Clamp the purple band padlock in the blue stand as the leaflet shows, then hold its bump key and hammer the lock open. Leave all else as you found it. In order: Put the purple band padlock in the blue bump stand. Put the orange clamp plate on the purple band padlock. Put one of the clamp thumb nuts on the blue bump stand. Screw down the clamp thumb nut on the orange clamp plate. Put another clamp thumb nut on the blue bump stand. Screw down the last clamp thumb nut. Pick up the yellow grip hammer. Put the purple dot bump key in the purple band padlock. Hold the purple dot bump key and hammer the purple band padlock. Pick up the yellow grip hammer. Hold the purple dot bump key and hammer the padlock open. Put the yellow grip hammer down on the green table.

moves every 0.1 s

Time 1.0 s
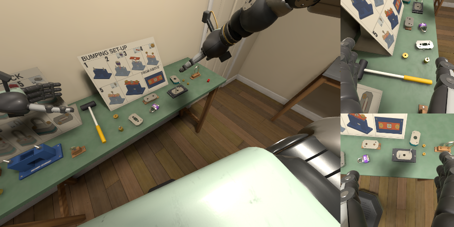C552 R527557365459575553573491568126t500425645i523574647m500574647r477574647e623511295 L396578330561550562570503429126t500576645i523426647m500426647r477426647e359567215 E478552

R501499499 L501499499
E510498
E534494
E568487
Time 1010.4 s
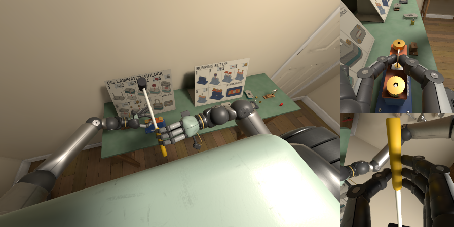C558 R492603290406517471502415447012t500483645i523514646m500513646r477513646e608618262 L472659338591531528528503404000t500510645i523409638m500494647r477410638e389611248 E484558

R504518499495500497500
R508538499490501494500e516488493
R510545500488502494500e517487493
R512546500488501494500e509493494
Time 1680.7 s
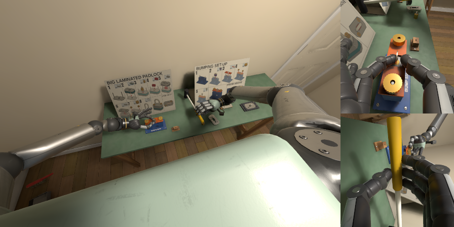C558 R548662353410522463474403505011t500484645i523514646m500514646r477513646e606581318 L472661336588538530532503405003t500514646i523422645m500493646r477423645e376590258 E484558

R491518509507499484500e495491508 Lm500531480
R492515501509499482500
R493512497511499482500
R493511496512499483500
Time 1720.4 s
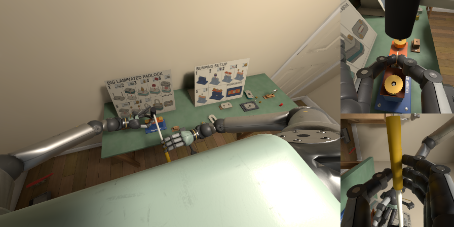C558 R495644290407504462500400490012t500485644i523515646m500514646r477514646e621588299 L472660337587537532533504406000t500507644i523414642m500494646r477411640e376591257 E484558

L500502498500500500500
hold
hold
L499503499
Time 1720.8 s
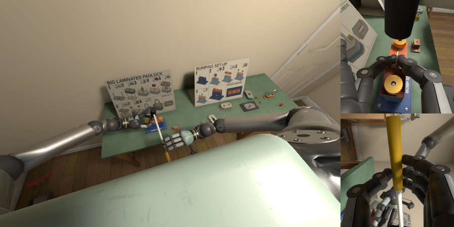C558 R495644291407504462500400490012t500485644i523515646m500514646r477514646e621588299 L472660337587537532533504406000t500507644i523415643m500494646r477412641e376591257 E484558

L500505499
L500505498
hold
hold
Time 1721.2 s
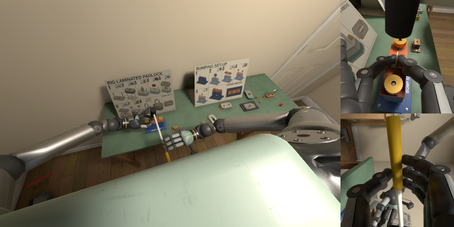C558 R495644291407504462500400490012t500485644i523515646m500514646r477514646e621588299 L472660337587536532533505406000t500507644i523415643m500494646r477413641e376591257 E484558

hold
L499505498
hold
hold
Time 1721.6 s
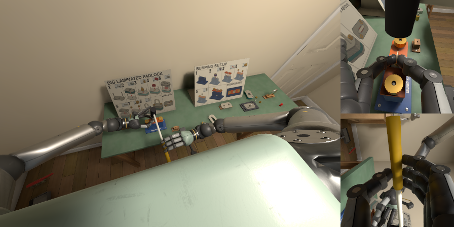C558 R495644291407504462500400490012t500485644i523515646m500514646r477514646e621588299 L472660337587536532533505406000t500507644i523415643m500494646r477413641e376591257 E484558

L500506498
L500507498
hold
hold
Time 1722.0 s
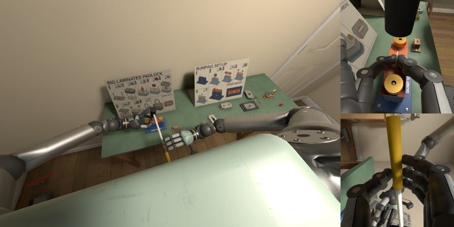C558 R495644291407504462500400490012t500485644i523515646m500514646r477514646e621588299 L472661337587536532533505406000t500507644i523415643m500494646r477413641e376591257 E484558

hold
hold
L499500498
L499498498
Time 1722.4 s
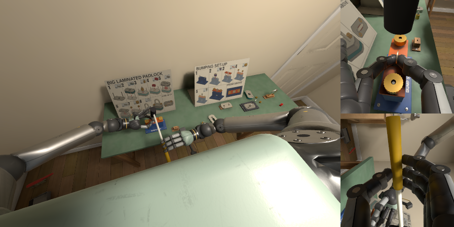C558 R495644291407504462500400490012t500485644i523515646m500514646r477514646e621588299 L472661337587537532533504406000t500507644i523415643m500494646r477413641e376591257 E484558

hold
hold
hold
hold
L500498499
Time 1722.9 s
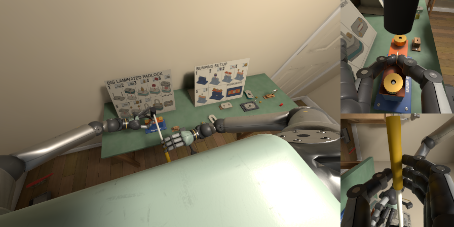C558 R495643290407504462500400490012t500485644i523515646m500514646r477514646e621588298 L472661337587537532533504406000t500507644i523415643m500494646r477413641e376591257 E484558

hold
hold
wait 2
L499497498
hold
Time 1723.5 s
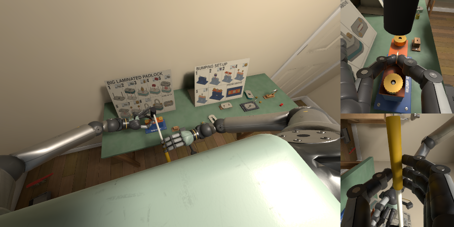C558 R495644290407504462500400490012t500485644i523515646m500514646r477514646e621588298 L472661337587537532533504406000t500507644i523415643m500494646r477413641e376591256 E484558

hold
hold
hold
L499497498
hold
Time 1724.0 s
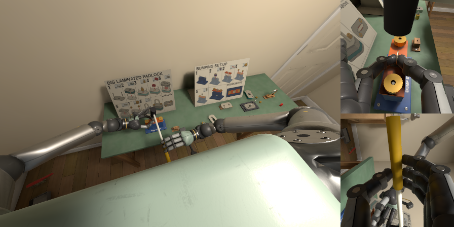C558 R495644290407504462500400490012t500485644i523515646m500514646r477514646e621588298 L472661337587537532533504406000t500507644i523415643m500494646r477413641e376591256 E484558

hold
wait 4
Lt500490495m500517491
Lt500499500m500501500r500499500
Lt500501500m500499500
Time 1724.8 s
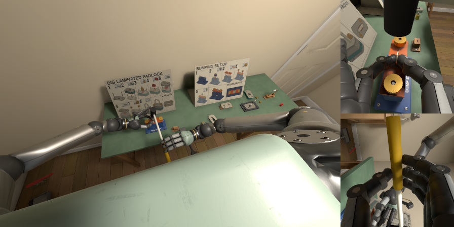C558 R495644290407504462500400490012t500485644i523515646m500514646r477514646e621588298 L472661337587537532533504406000t500508644i523415643m500493646r477413641e376591256 E484558

hold
Lt500501499m500500499
Lm500500499r500501501
Lt500505499i500499499m500496499r500501501
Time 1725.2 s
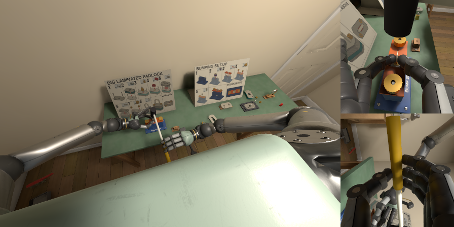C558 R495644290407504462500400490012t500485644i523515646m500514646r477514646e621588298 L472660337587537532533504406001t500510644i523415643m500491646r477412641e376591256 E484558

Lt500511501i500491494m500490500r500493495
Lt500513501i500487491m500488500
Lt500509501i500487490r500488491
hold
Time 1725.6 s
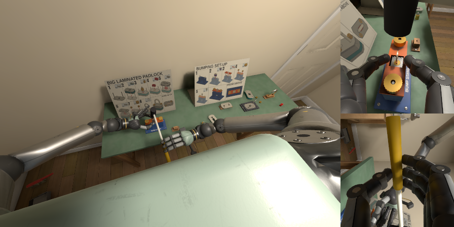C558 R495644290407504462500400490012t500485644i523515646m500514646r477514646e621588298 L472660337587537532533504406023t500521644i523403634m500480646r477405636e376591256 E484558

Li500494495m500499501
Lt500501500
Li500497498r500496496
Rm500487494
Lr500496497
Lr500497498
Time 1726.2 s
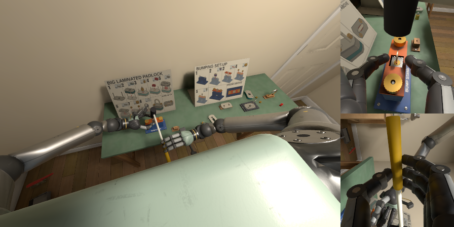C558 R495644290407504462500400490011t500485644i523514646m500514646r477514646e621588298 L472660337587537532533504406025t500522645i523398630m500479647r477400632e376591256 E484558

Lr500497497
hold
Lr500498498
hold
L500500499
